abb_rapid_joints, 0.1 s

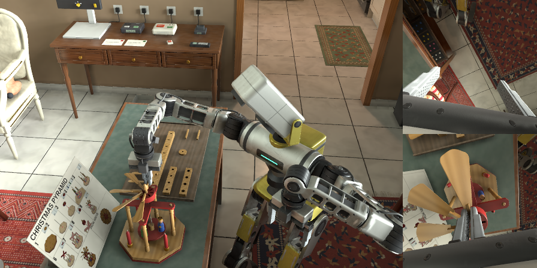R joints 113 59 -98 99 103 -100 1, 436 -300 1076, 0 0 -100, -63 78 0, 5. L joints 117 60 -80 121 -59 111 -112, 311 230 1150, 0 0 -100, 0 100 0, 110. Torso joints 415. Base. Camera 1022 627 2097, -54 -59 -60, -72 69 -2
T_ROB_R: MoveAbsJ [112.9,59.3,-98.0,99.2,103.4,-99.6,1.2], vmax, fine, tool0;
T_ROB_R: g_MoveTo 4.8;
T_ROB_L: MoveAbsJ [117.3,60.0,-79.7,121.1,-59.1,110.6,-111.8], vmax, fine, tool0;
T_ROB_L: g_MoveTo 110.0;
Set_torso [414.9];
Set_base [0.0,0.0,0.0];

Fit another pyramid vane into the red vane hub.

T_ROB_R: MoveAbsJ [113.3,59.6,-100.2,99.9,103.3,-97.7,1.2], vmax, fine, tool0;
T_ROB_R: g_MoveTo 0.0;
